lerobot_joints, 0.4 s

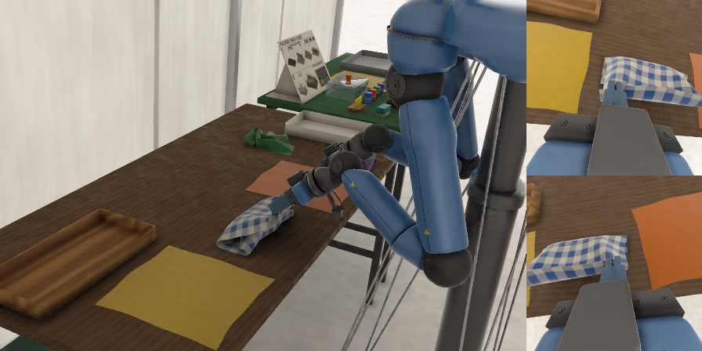R joints -45 -29 143 -35 -80 45, 357 -115 946, 74 -6 -67, -8 -100 0, 3. L joints -30 -31 144 -20 -70 25, 374 124 946, 74 -7 -67, -9 -100 0, 1. Torso joints 670. Base. Camera -81 1452 1632, 32 -86 -40, -92 -38 7
{"right_j1.pos": -45.3, "right_j2.pos": -29.4, "right_j3.pos": 143.4, "right_j4.pos": -35.2, "right_j5.pos": -80.4, "right_j6.pos": 45.3, "right_grip.pos": 3, "left_j1.pos": -30.4, "left_j2.pos": -31.1, "left_j3.pos": 144.5, "left_j4.pos": -19.6, "left_j5.pos": -69.6, "left_j6.pos": 24.8, "left_grip.pos": 1, "t1.pos": 670.0, "forward.pos": 0.0, "left.pos": 0.0, "turn_left.pos": 0.0}

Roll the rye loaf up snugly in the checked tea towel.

{"right_j1.pos": -51.9, "right_j2.pos": -33.9, "right_j3.pos": 137.0, "right_j4.pos": -38.2, "right_j5.pos": -76.9, "right_j6.pos": 56.6, "right_grip.pos": 6, "left_j1.pos": -34.7, "left_j2.pos": -36.7, "left_j3.pos": 138.4, "left_j4.pos": -23.8, "left_j5.pos": -62.0, "left_j6.pos": 33.1, "left_grip.pos": 0, "t1.pos": 669.9, "forward.pos": 0.1, "left.pos": 0.0, "turn_left.pos": 0.0}
